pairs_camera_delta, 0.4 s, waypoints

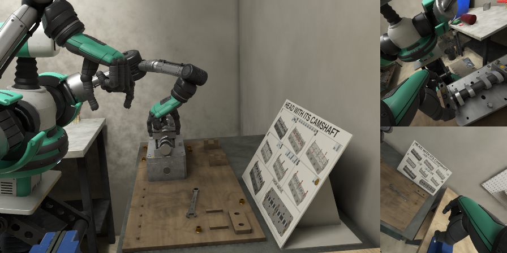R -154 -47 692, 5 97 25, 100 -6 5, 30, tips 15 16 125, 15 78 126, 6 44 74, -10 40 66, -22 39 59. L -86 18 1162, 3 88 47, 100 -6 5, 49, tips 15 -3 125, 15 -88 125, 6 -45 62, -10 -42 56, -22 -42 51. Base. Camera 1341, -5 -97 -26

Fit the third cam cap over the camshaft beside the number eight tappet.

R: position x=+0 y=+0 z=+0 grip=+1 thumb thumb_x=+0 thumb_y=+0 thumb_z=+0 middle middle_x=+0 middle_y=+0 middle_z=+0 ring ring_x=+0 ring_y=+0 ring_z=+0 little little_x=+0 little_y=+0 little_z=+0 | L: position x=+0 y=+2 z=+2 rotation rx=+0.0 ry=+0.3 rz=+0.2 grip=-15 thumb thumb_x=+1 thumb_y=-17 thumb_z=+0 index index_x=+1 index_y=+17 index_z=-1 middle middle_x=+0 middle_y=+1 middle_z=+1 ring ring_x=+0 ring_y=+0 ring_z=+1 little little_x=+1 little_y=+0 little_z=+0 | base forward=+0 left=+0 turn_left=+0.0
